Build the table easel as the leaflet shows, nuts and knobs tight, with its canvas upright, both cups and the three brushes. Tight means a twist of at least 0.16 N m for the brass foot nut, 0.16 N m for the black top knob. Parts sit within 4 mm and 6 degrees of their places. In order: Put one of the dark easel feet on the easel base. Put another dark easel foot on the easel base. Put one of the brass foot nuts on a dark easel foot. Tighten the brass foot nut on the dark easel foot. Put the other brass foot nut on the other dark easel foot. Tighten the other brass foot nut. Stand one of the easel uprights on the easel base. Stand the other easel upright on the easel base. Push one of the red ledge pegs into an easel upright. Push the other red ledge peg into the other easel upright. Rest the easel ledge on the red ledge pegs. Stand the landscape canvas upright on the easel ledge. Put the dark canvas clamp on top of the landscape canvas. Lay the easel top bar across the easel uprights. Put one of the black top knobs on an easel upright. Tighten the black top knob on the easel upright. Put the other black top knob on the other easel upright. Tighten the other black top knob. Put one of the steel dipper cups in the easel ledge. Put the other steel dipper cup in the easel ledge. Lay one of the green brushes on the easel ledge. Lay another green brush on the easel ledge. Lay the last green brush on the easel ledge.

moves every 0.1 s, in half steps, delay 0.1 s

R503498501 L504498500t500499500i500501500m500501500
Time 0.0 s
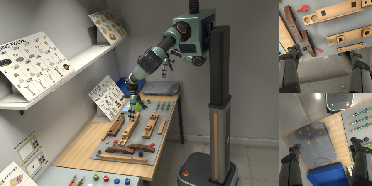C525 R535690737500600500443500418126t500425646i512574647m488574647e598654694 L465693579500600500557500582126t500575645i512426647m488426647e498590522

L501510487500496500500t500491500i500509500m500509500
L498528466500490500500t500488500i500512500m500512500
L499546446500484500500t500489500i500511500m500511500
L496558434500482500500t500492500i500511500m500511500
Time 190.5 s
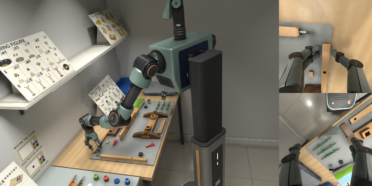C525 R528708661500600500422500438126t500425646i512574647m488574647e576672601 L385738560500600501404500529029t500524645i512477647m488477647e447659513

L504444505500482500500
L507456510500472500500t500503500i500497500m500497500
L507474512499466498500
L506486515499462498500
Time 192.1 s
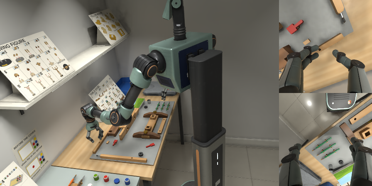C525 R528708661500600500422500438126t500425646i512574647m488574647e576672601 L388728570500600501423501436036t500527645i512474647m488474647e448660517

L506496513500462500500
L506496513500462500500
L506496515500462500500
L508496514500462500500
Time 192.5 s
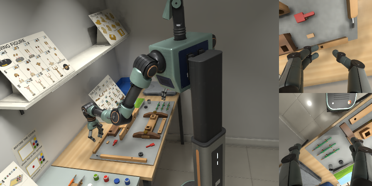C525 R528708661500600500422500438126t500425646i512574647m488574647e576672601 L389728573500600501444501417036t500527645i512474647m488474647e448660520

L508496514500462500500
L506496513500462500500
L506496513500462500500
L506496515500464500500
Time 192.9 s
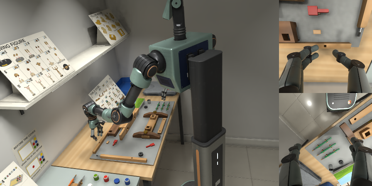C525 R529708661500600500422500438126t500425646i512574647m488574647e576672601 L390727576500600501470501405036t500527645i512474647m488474647e449661522

L506498515500464500500
L506498513500462500500
L507496512500462500500
L507496512500462500500
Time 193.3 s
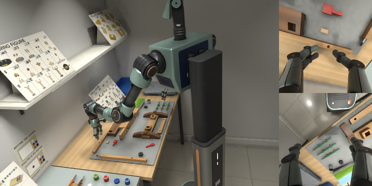C525 R528708661500600500422500438126t500425646i512574647m488574647e576672601 L391727580500600501500501400036t500527645i512474647m488474647e450661526

L508496514501462502500
L506496515500462500500
L506496515500462500500
L506496513500462500500
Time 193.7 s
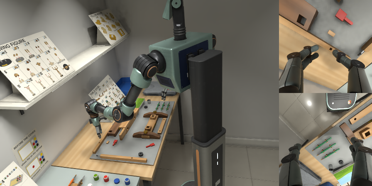C525 R529708661500600500422500438126t500425646i512574647m488574647e576672601 L392727583500600501524501403036t500527645i512474647m488474647e450661528

L507498512500462500500
L507498512500462500500
L506496513500462500500
L506496515500462500500
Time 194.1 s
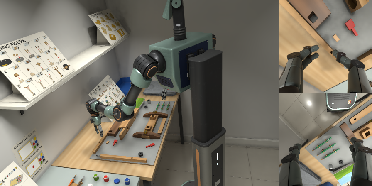C525 R528708661500600500422500438126t500425646i512574647m488574647e576672601 L393727585500600501550500414036t500527645i512474647m488474647e451661530

L506496515500462500500
L506496513500462500500
L506496513500464500500
L507498512500462500500
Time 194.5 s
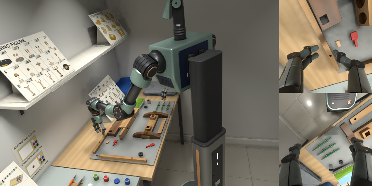C525 R529708661500600500422500438126t500425646i512574647m488574647e576672601 L394726589500600500573500431036t500527645i512474647m488474647e451660533

L507498512500462500500
L506498513500462500500
L506498515501462502500
L505498511501470502500
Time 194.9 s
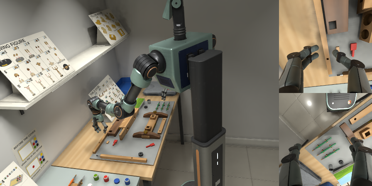C525 R529708661500600500422500438126t500425646i512574647m488574647e576672601 L394726592500600500589500454036t500527645i512474647m488474647e451660536

L504498505
hold
hold
hold
L503508501500492500500
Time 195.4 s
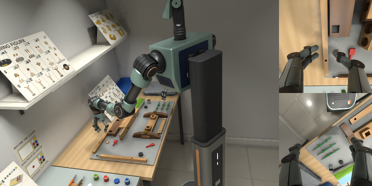C525 R529708661500600500422500438126t500425646i512574647m488574647e576672601 L395727593499600501593501463036t500527645i512474647m488474647e452660537

L504516505500484500500
L504512505500488500500
hold
L502496499500498500500
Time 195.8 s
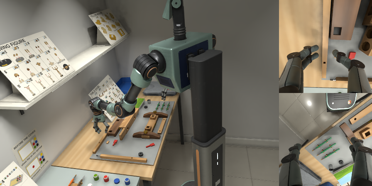C525 R529708661500600500422500438126t500425646i512574647m488574647e576672601 L395729594500600500595500470036t500527645i512474647m488474647e452659538

hold
L502498499500500500500
L502498499
hold
hold
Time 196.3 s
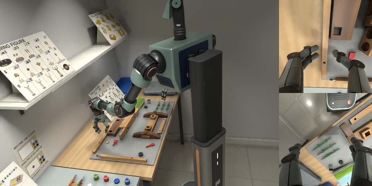C525 R529708661500600500422500438126t500425646i512574647m488574647e576672601 L395729594500600500595500470036t500527645i512474647m488474647e452659538

L501516497
L499536498
L499546498
L500544500
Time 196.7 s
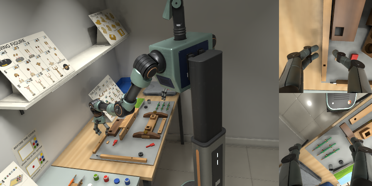C525 R529708661500600500422500438126t500425646i512574647m488574647e576672601 L395734594500600500595500470036t500527645i512474647m488474647e452659539

L502534499
L502524499
L503512497
hold
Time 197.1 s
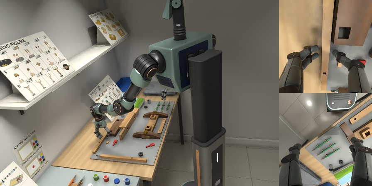C525 R528708661500600500422500438126t500425646i512574647m488574647e576672601 L395741594500600500595500470036t500527645i512474647m488474647e451657543

hold
hold
Lt500496500i500505500m500505500
Lt500488500i500513500m500512500
Lt500488500m500512500
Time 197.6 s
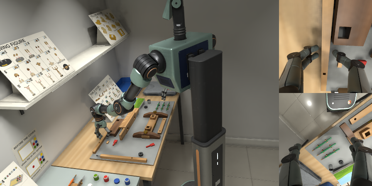C525 R529708661500600500422500438126t500425646i512574647m488574647e576672601 L395742594500600500595500470035t500527645i512475647m488475647e451657543

Lt500497499i500503499m500503499
Lt500491496i500508497m500508497
Lt500485493i500512495m500512495
Lt500481492i500515494m500515495
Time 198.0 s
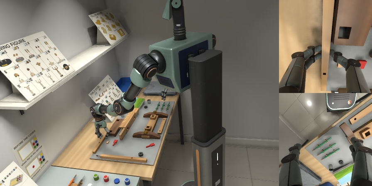C525 R529708661500600500422500438126t500425646i512574647m488574647e576672601 L395742594500600500595500470016t500517644i512484646m488484646e451657543

Lt500480491i500516493m500516494
Lt500480491i500517493
Lm500516493
hold
L502492499m500516494
L500474500502500499500
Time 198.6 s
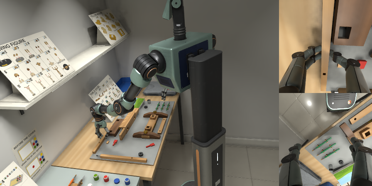C525 R529708661500600500422500438126t500425646i512574647m488574647e576672601 L395742594500600500595500470014t500516644i512485646m488485646e451657543

L502452499
L511432500507498497500
L527422502515498496500
L541428504523500492500
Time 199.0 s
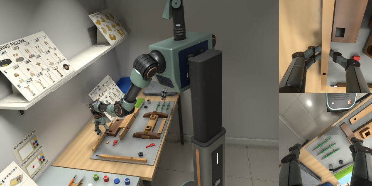C525 R528708661500600500422500438126t500425646i512574647m488574647e576672601 L395733594501600503596500471014t500516644i512485646m488485646e452659538

L553440506528500490500t500481492i500516494m500515494
L558446508532500488500
L560446507534500488500
L560446507536500489500
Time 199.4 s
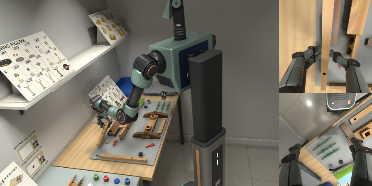C525 R529708661500600500422500438126t500425646i512574647m488574647e576672601 L407718596507596525596500471014t500516645i512485646m488485646e457665520

L558450508535500489500
L553454508530502489500t500482492i500515494
L544460507527502491500
L526476504515500494500
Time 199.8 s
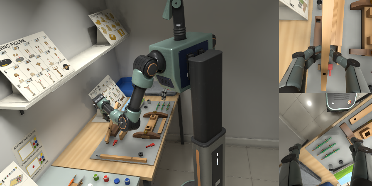C525 R529708661500600500422500438126t500425646i512574647m488574647e576672602 L419708598514587546595500470014t500516645i512485646m488485646e459666508

Lt500483492i500514494m500514494
hold
L502498499
hold
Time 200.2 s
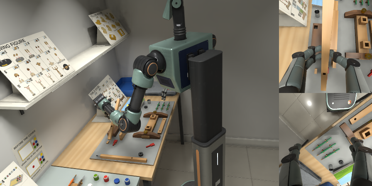C525 R529708661500600500422500438126t500425646i512574647m488574647e576672602 L421706599516585550596500471014t500516645i512485646m488485646e459666507

B499491500
B497477500
B494461501
B493450501
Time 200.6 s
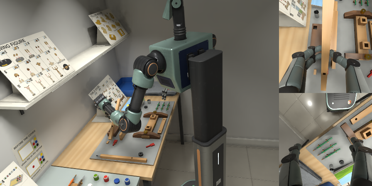C525 R532708663501600500422501438126t500425646i512574647m488574647e583672606 L424707601517585550596499471014t500516645i512485646m488485646e467666511

B492444500
L508494503501500502500 B493446500
B494454500
B495465501
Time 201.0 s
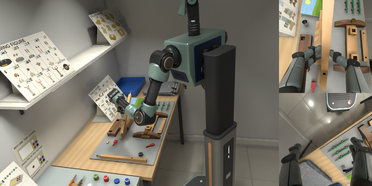C525 R552709675500600500422500438126t500425646i512574647m488574647e599672615 L445705613515585550596500471014t500516645i512485646m488485646e482666520

B497482500
hold
hold
hold
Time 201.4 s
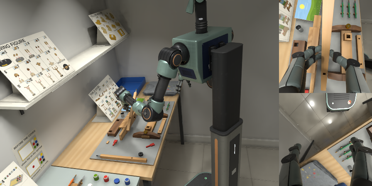C525 R560708680500600500422500437126t500425646i512574647m488574647e606672620 L452706617516585550596500471014t500516645i512485646m488485646e490666524

hold
hold
hold
hold
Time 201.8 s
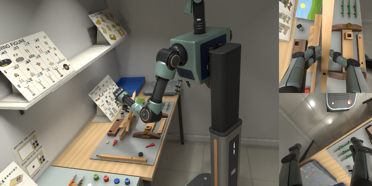C525 R559708679500600500422500437126t500425646i512574647m488574647e606672620 L451706617516585551596500471014t500516645i512485646m488485646e490666524

hold
hold
hold
L520486502512500497500
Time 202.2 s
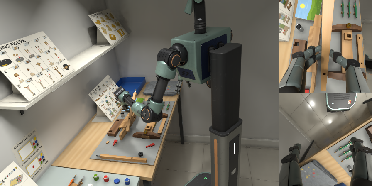C525 R559708679500600500422500437126t500425646i512574647m488574647e607672620 L451706617516585551596500471014t500516645i512485646m488485646e490666524

L542472506521500493500
L555464507529500492500
L560460507535500489500
L562462508536500489500
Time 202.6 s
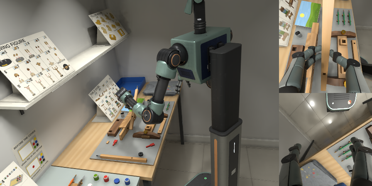C525 R559708679500600500422500437126t500425646i512574647m488574647e607672620 L460700619520575564596500471014t500516645i512485646m488485646e494665514

L562462508536500489500
L563462510536500489500
L563462510536502489500
L566464511536502489500
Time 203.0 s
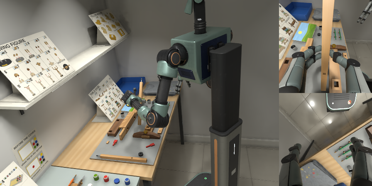C525 R559708679500600500422500437126t500425646i512574647m488574647e607672620 L473692621525554581596500471014t500516645i512485646m488485646e501665505

L564466512536502489500
L564472512536500489500
L563478510536500489500
L563490510536500489500
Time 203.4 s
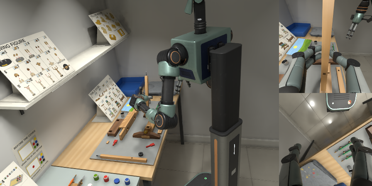C525 R559708679500600500422500437126t500425646i512574647m488574647e607672620 L486685624529528592595500470014t500516645i512485646m488485646e514667503

L561504511535500489500
L554520509530502489500
L543530508523502492500
L524522505514500496500
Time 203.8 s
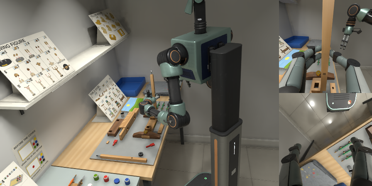C525 R559708679500600500422500437126t500425646i512574647m488574647e606672620 L498687626530504595595500470014t500516645i512485646m488485646e528669509

hold
hold
hold
hold
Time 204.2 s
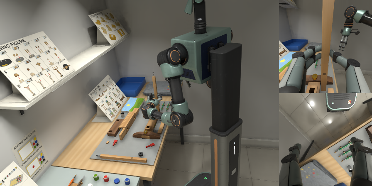C525 R559708680500600500422500437126t500425646i512574647m488574647e606672620 L500689627530500595595500470014t500516645i512485646m488485646e529669510

hold
hold
L480502504
L456506510500498500500
L445508513
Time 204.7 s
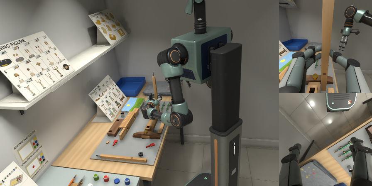C525 R559708679500600500422500437126t500425646i512574647m488574647e606672620 L497689628530500595595500470014t500516645i512485646m488485646e525670511

L449508513498496501500
L470504506
L492500501
hold
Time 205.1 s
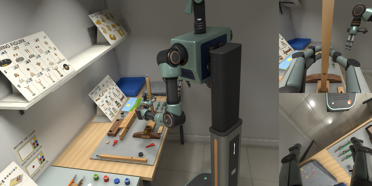C525 R559708680500600500422500437126t500425646i512574647m488574647e606672620 L488691630528501596596500472014t500516645i512485646m488485646e520670513

L504498498
hold
hold
hold
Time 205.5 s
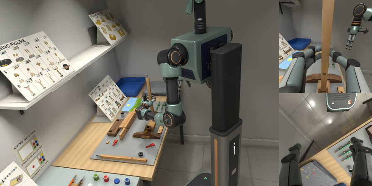C525 R559708679500600500422500437126t500425646i512574647m488574647e607672620 L489691630528501596596500472014t500516645i512485646m488485646e520670513

hold
hold
L504498498
hold
hold
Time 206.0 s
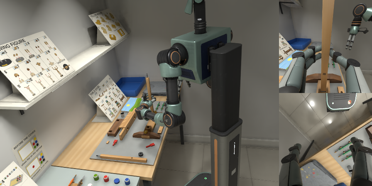C525 R559708679500600500422500437126t500425646i512574647m488574647e607672620 L489691630528501596596500472014t500516645i512485646m488485646e520670513

hold
L502502499
L502506499
L502508499
L502508499
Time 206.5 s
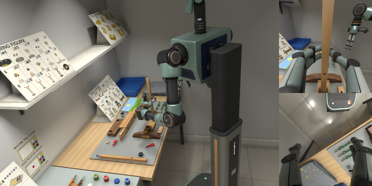C525 R559708679500600500422500437126t500425646i512574647m488574647e607672620 L489692630528501596596500472014t500516645i512485646m488485646e520671514

L501510497
L501510497
L504510498
L504508498
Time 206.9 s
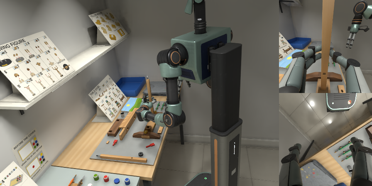C525 R559708679500600500422500437126t500425646i512574647m488574647e607672620 L489695630528501596596500472014t500516645i512485646m488485646e520671515

L502510499
L501510497
L501510497
L502508499
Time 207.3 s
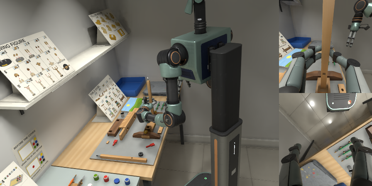C525 R559708679500600500422500437126t500425646i512574647m488574647e607672620 L489697630528501596596500472014t500516645i512485646m488485646e520671516

L500510500
L500510500
L502510499
L504510498
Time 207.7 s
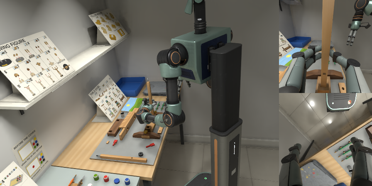C525 R559708679500600500422500437126t500425646i512574647m488574647e607672620 L489699630528501596596500472014t500516645i512485646m488485646e520671517

L501508497
L501508497
L502510499
L502510499502498499500
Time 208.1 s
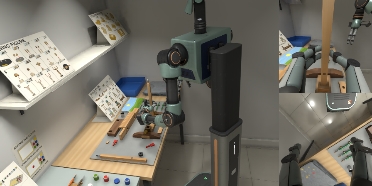C525 R559708679500600500422500437126t500425646i512574647m488574647e607672620 L489702630528501596596500472014t500516645i512485646m488485646e520671517

L502508499
hold
hold
hold
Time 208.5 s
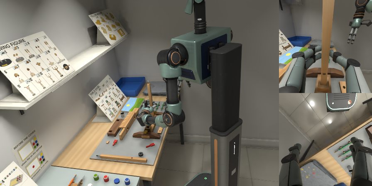C525 R559708679500600500422500437126t500425646i512574647m488574647e607672620 L489703630527500596596500473014t500516645i512485646m488485646e520672518

Lt500490496i500508497m500509497
Lt500499500i500501500m500501500
Lt500501500i500499500m500499500
Lt500502500i500497500m500497500
Lt500503500i500497500m500496500
Lt500507500i500493500m500493500
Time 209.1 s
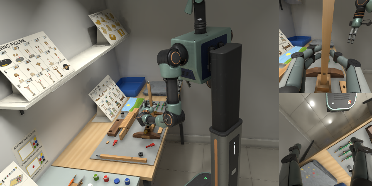C525 R559708679500600500422500437126t500425646i512574647m488574647e606672620 L489704630527500596596500473019t500518645i512482647m488482646e520672518

Lt500507500
Li500495500
hold
Lm500499500
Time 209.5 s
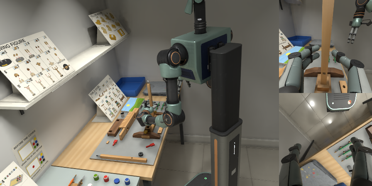C525 R559708679500600500422500437126t500425646i512574647m488574647e607672620 L489704630527500596596500473032t500526645i512476647m488476647e520672518

L497498488m500499500
L491498465
L482500438497498499500t500501500i500499500m500498500
L473502418492494497500
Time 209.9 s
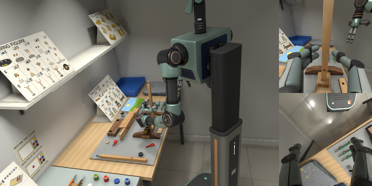C525 R559708680500600500422500437126t500425646i512574647m488574647e607672620 L487704624527501596596499473034t500526645i512475647m488475647e518670512

L466504417486488493500i500499500m500499500
L465508428480482489500
L467510443475480487500
L466510447474478485500
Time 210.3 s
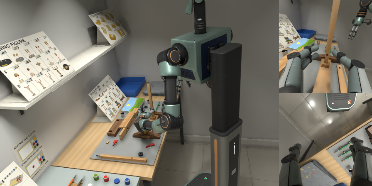C525 R559708679500600500422500437126t500425646i512574647m488574647e607672620 L480706610518511598598491483035t500527645i512474647m488474647e515665499

L466510447474478485500
L469510448474478485500
L468510446472478486500
L466510447473478488500
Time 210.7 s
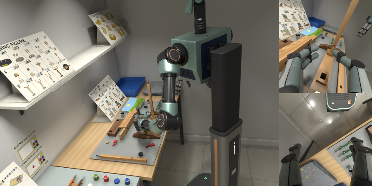C525 R559708679500600500422500437126t500425646i512574647m488574647e606672620 L472709598505529595598478501035t500527645i512474647m488474647e510656486

L467510449473478488500
L465510450472478486500
L468510451474478485500
L469508453477478486500
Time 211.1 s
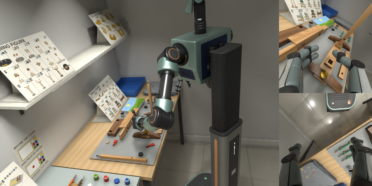C525 R559708679500600500422500437126t500425646i512574647m488574647e606672620 L464712587495548588593471521035t500527645i512474647m488474647e502645477

L471508454477480488500
L474508459478482490500
L475508463480482489500
L475506463480482489500
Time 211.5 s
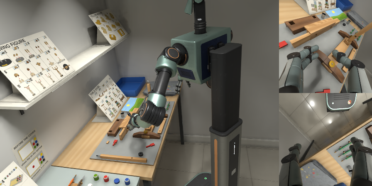C525 R559708679500600500422500437126t500425646i512574647m488574647e606672620 L458714578488562577587468539035t500527645i512474647m488474647e493635472

L474506461480484489500
L474508459480484489500
L470510456477480488500
L467510453475478487500
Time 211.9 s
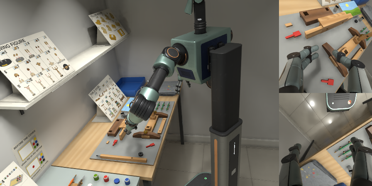C525 R559708679500600500422500437126t500425646i512574647m488574647e606672620 L452716569486574566579468553035t500527645i512474647m488474647e483625472

L465510450472476486500
L463510450472476486500
L465510450472478486500
L464510448472478486500
